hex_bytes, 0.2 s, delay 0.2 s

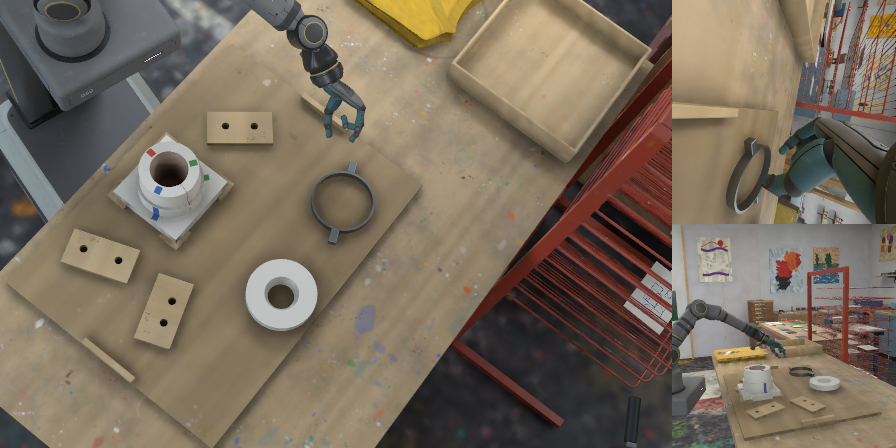R 218 1752 805, -13 70 -71, 99 2 -15, 20, tips 12 16 104, 13 61 105, 5 37 62. Base. Camera 1847, 11 94 33, 99 -12 0

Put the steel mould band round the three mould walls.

82283B85A8087DE81BC00800800800800800800800800800800800800
